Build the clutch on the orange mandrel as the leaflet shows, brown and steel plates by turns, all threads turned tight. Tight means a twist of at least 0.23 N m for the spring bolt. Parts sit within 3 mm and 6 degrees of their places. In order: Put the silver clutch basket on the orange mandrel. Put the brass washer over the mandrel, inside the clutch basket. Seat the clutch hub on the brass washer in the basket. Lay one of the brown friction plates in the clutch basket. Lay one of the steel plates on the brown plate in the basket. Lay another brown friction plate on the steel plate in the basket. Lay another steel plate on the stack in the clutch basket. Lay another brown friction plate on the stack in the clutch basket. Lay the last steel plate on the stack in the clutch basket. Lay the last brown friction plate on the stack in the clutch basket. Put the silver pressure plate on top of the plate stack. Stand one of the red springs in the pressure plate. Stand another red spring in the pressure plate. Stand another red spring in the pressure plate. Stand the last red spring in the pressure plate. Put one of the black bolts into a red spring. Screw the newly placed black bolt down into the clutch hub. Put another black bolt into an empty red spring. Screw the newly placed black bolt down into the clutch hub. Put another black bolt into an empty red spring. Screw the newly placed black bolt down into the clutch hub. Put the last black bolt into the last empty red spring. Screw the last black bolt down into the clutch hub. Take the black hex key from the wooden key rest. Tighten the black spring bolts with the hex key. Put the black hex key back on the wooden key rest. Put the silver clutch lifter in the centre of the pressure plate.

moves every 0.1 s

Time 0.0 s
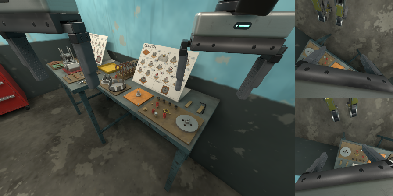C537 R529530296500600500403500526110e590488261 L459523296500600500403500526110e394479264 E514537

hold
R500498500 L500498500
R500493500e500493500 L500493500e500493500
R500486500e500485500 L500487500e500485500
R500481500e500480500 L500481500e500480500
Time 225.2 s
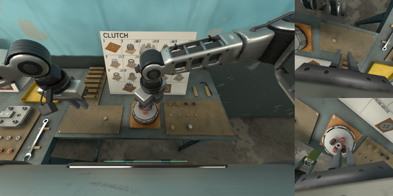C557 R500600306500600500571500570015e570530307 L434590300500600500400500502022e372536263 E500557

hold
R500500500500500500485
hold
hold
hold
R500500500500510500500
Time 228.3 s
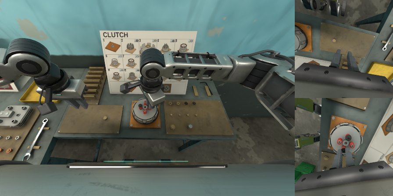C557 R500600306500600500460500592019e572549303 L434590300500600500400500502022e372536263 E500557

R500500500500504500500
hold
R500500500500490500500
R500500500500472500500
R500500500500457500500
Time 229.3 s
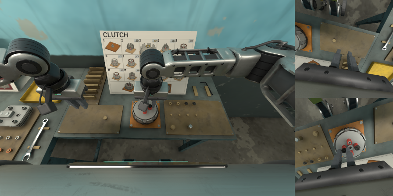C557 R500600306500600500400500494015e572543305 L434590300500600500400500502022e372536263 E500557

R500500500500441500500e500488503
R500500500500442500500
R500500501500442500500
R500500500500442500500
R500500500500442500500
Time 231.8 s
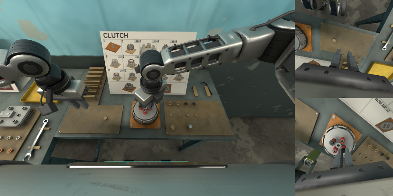C557 R500601306500600500572500570009e570529307 L434590300500600500400500502022e372536263 E500557

R500500500500519500500
R500500500500536500500
R500500500500548500500
R500500501500555500500e500502500
R500500501501558500500
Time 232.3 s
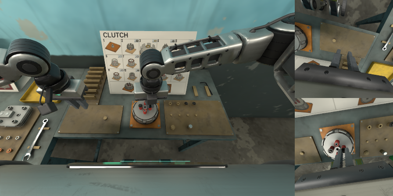C557 R500600306500600499600500497009e571530307 L434590300500600500400500502022e372535263 E500557

R500500501501559500500
R500499500500559500500
R500499500500558500500
R500499500500558500500
R501499500500558500500e500504499
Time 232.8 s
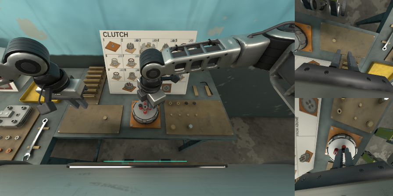C557 R500600306500600500542500409009e571534306 L434589300500600500400500502022e372536263 E500557

R501499500500559500500
R501499500500559500500
R501499500500558500500
R501499500500558499500
R501499499500559499500e500506499
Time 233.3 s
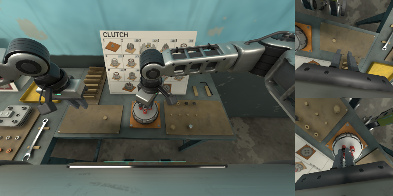C557 R500600306500600500437500422009e572539306 L434590300500600500400500502022e372536263 E500557

R501499499500559500500
R501499499500558500500
R500499499500558500500
R500499499500558500500e500507498
R500499499499558500500
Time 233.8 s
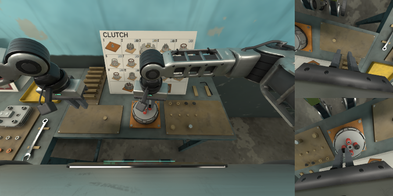C557 R500600306500600500402500522009e572544304 L434590300500600500400500502022e372536263 E500557

R500499499499558500500
R500499499500558500500
R500499499500552500500e500509497
R499499499500543500510
R499499499500526500506
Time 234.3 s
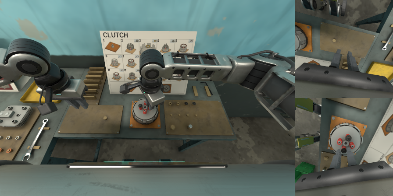C557 R500600306500600500460500592017e572549303 L434590300500600500400500502022e372536263 E500557

R500500500500506500500
R501500500500483500500
R501500500500464500500
R500500500500451500500e500488504
R500500500500444500500
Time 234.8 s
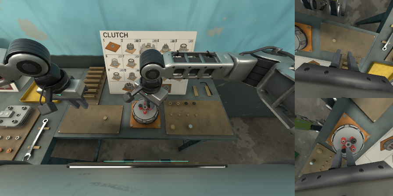C557 R500600306500600500418500557015e572547303 L434590300500600500400500502022e372536263 E500557

R500500500500442500500
R500500500500442500500
R500500500500442500500e499489503
R500500500500442500500
R500500500500441500500
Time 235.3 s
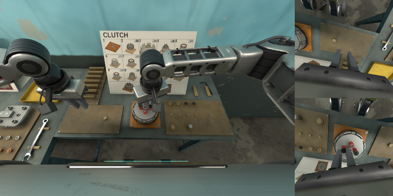C557 R500600306500600500413500452015e572541305 L434590300500600500400500502022e372536263 E500557

R500500500500441499500
R500500500500442499500e498489503
R499500500500442500500
R500500500500442500500
R500499500500442500500
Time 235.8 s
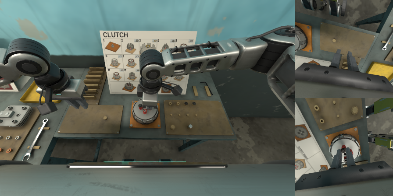C557 R500600306500600501504501400015e571536306 L434590300500600500400500502022e372536263 E500557

R500500500500441500500
R500500500500441500500e497489502
R500500500500442500500
R500500500500442500500
R500500500500442500500
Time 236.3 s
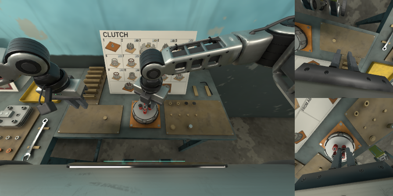C557 R500600306499600500592501460015e571532307 L434590300500600500400500502022e372536263 E500557

R500500500500442500500
R500500500500441500500
R500500500500442500500e498492501
R500500500500448500500
R500500500500457500500
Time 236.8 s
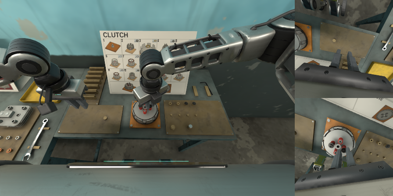C557 R500600305500600500581500559015e570529307 L434590300500600500400500502022e372536263 E500557

R500500500500474500500
hold
hold
hold
R500499500500500500485
hold
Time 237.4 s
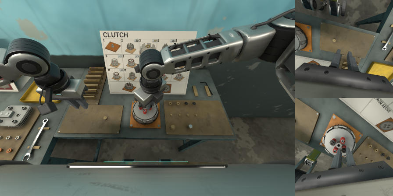C557 R500600305500600500571500570013e570529307 L434590300500600500400500502022e372536263 E500557

hold
hold
R500500500500510500500
R500500500500528500500
R499500500500543500500
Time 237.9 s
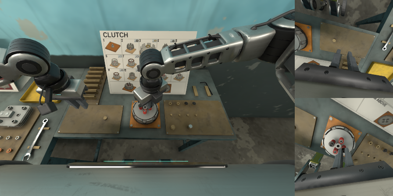C557 R500600306500600500584500555008e570529307 L434590300500600500400500502022e372536263 E500557

R499500500500552500500e499502500
R500500500500557500500
R500500500500558500500
R500500500500558500500
R500500500500558500500
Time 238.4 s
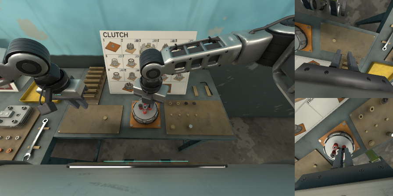C557 R500600306500600500589500454008e571532307 L434590300500600500400500502022e372536263 E500557

R500500500500559500500
R500500500500559500500e500505499
R500500500500558500500
R500500500500558500500
R500500500500559500500
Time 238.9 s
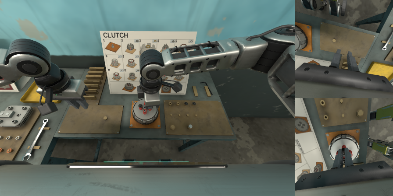C557 R500600306500600500499500400008e571536306 L434590300500600500400500502022e372536263 E500557

R500501499500559500500e500506499 L500500500
R500501499500558500500
R500501499500558500500
R500501499500558500500
R500501499499558500500
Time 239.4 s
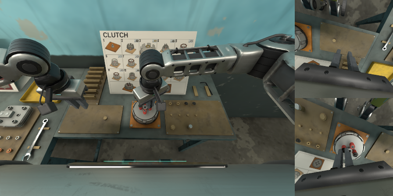C557 R500600306500600501410501457008e571541305 L434590300500600500400500502022e372536263 E500557

R500501499499559500500e501508498
R500501499500559500500
R500501499500558500500
R500501499500558500500
R500501499500555500500
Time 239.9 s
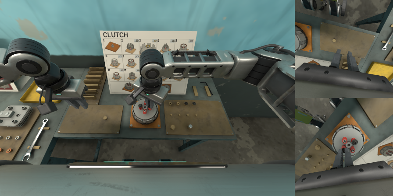C557 R500600306500600500421500562008e572546304 L434590300500600500400500502022e372536263 E500557

R500501499500549500500e500508497
R499501499500535500510
R499501499500516500507
R500500500500504500500
hold
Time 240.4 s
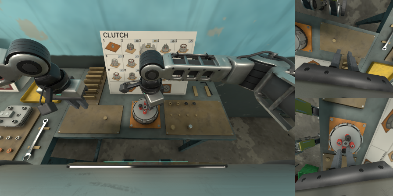C557 R500600305500600500463500593015e572549303 L434590300500600500400500502022e372536263 E500557

R500500501500490500500
R500500500500472500500
R500500500500457500500
R500500500500447500500
R500500500500443500500e500487504
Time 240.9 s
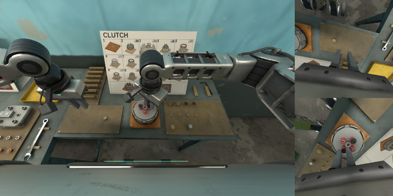C557 R500600306500600500418500557015e572547303 L434590300500600500400500502022e372536263 E500557

R500500500500442500500
R500500500500442500500
R500500500499442500500
R500499500500441500500e499488503
R500500500500441500500
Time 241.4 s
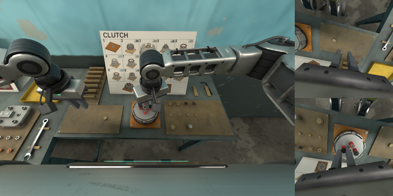C557 R500600306500600500413500451015e572540305 L434590300500600500400500502022e372536263 E500557

R500500500500442500500
R500500500500442500500
R500500500500442500500
R500500500500442500500e498491502
R500500500500441500500
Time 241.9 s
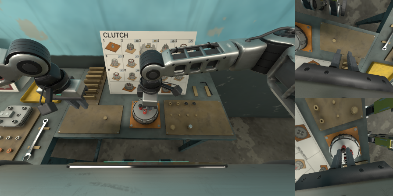C557 R500600306500600500504500400015e571536306 L434590300500600500400500502022e372536263 E500557

R500500500500441500500
R500499500500442500500
R500500500500442500500e497490502
R500500500500442500500
R500499500500442500500
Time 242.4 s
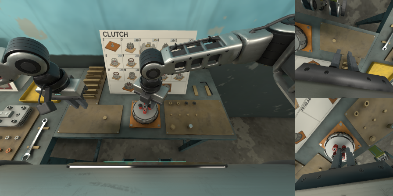C557 R500599306500600500591500460015e571531307 L434589300500600500400500502022e372536263 E500557

R500500500500441500500
R500500500500441500500
R500500500500445500500e498492501
R500500500500451500500
R500500500500465500500
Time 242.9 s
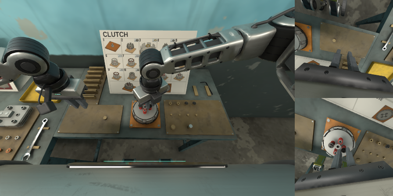C557 R500599306500600500580500559015e570528307 L434589300500600500400500502022e372536263 E500557

R500500500500484500500
hold
hold
R500500500500500500485
hold
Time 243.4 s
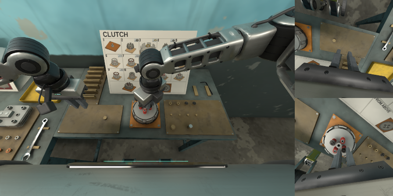C557 R500599306500600500571500570008e570528307 L434589300500600500400500502022e372536263 E500557

hold
hold
R500501500500503501500
R500501500500519501500
R499501500500537500500
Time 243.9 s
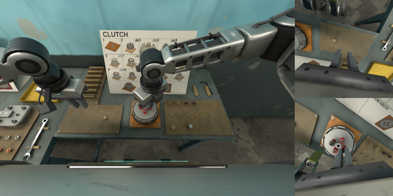C557 R500599306500600500579500561008e570528307 L434589300500600500400500502022e372536263 E500557

R499501500500549500500
R500501500500555500500e501505499
R500501500500558500500
R500501500500559500500
R500501500500558500500e500504500
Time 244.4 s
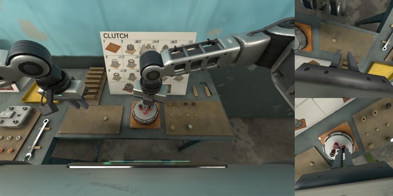C557 R500601306500600500593500464008e571533307 L434591300500600500400500502022e372536263 E500557

R500501500500558500500
R500501500500558500500
R500501500500558500500
R500501500500559500500
R500501500500559500500e500506499
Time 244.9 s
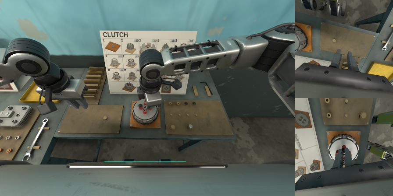C557 R500600306500600500509500400008e571536306 L434590300500600500400500502022e372536263 E500557

R500501500500558500500
R500501499500558500500
R500501499500558500500
R500501499500558500500
R500501499500559500500e501508498
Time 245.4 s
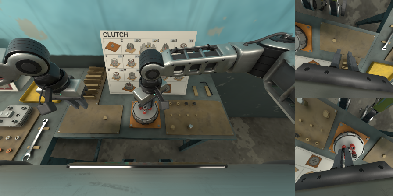C557 R500600306500600500415501447008e571540305 L434590300500600500400500502022e372536263 E500557

R500501499500559500500
R500501499500558500500
R500501499500558501500
R500501499500558501500e500509497
R500501499499558500500
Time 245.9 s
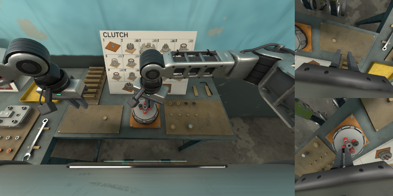C557 R500600306500600500415500552008e572545304 L434590300500600500400500502022e372536263 E500557

R500501500499553500500
R500501500500544500500
R501501500500526500500
R500501500500509500500
hold
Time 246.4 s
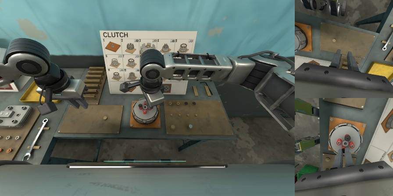C557 R500600306499600500463500593008e572549302 L434590300500600500400500502022e372536263 E500557

hold
R501501500500500499512
hold
hold
hold
R500497500
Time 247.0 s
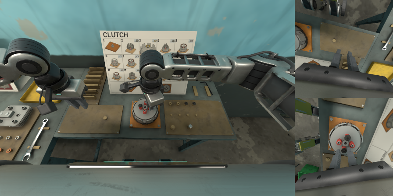C557 R500600306500600500463500593020e572549303 L434590300500600500400500502022e372536263 E500557

R501493500
R508491502500492500503
R518491505500479500500
R530495508500468500500
R540503511500460500500e539486488
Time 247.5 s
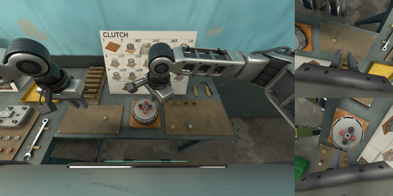C557 R508597308500600500438500579023e579546301 L434590300500600500400500502022e372536263 E500557

R546509512499457500500
R548510513499456500500
R548510513500459500500
R548511513500463500500
R543511511500473500500
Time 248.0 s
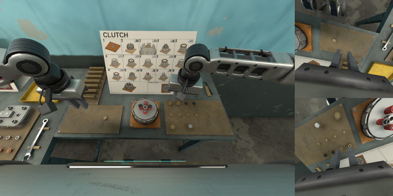C557 R534602314500600500401500513023e601541289 L434590300500600500400500502022e372536263 E500557

R535509509500487500500
R525507507
R514505504500500499500
R505502502
R502501501
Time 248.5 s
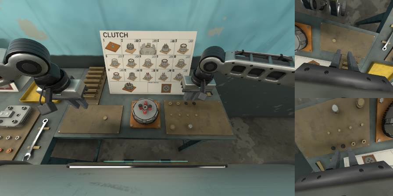C557 R545605317500600500400500502023e607540283 L434590300500600500400500502022e372536263 E500557

hold
hold
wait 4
R500502500
R500506500
R500511500
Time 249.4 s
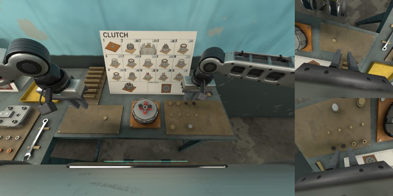C557 R546607318500600500400500502023e607540283 L434590300500600500400500502022e372536263 E500557

R501515500e499501501
R501516500e499503500
R501515501e499506499
R500511500
R500507500
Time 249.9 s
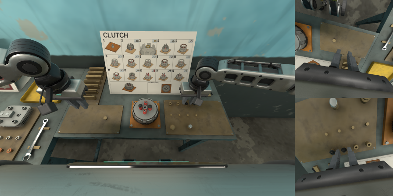C557 R546615318500600500400500502023e606543283 L434590300500600500400500502022e372536263 E500557

hold
hold
R500500500500500500477
hold
hold
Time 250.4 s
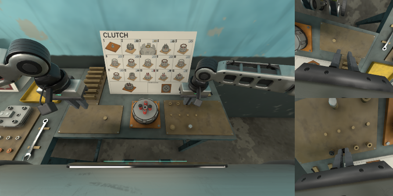C557 R546615318500600500400500502008e606543283 L434590300500600500400500502022e372536263 E500557

hold
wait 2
R500497500
R500493500500497500500
R500488500500483500500
R500485500500467500500
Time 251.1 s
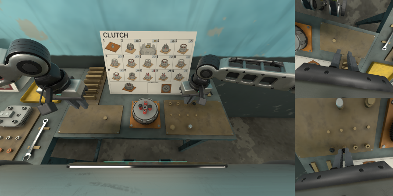C557 R546611318500600500401500484008e607542283 L434590300500600500400500502022e372536263 E500557

R498483500500455500500
R494483499500448500500e499488505
R487486499500446500500e494489510
R480488498499446500500e489492514
R475489497499446500500e484494517
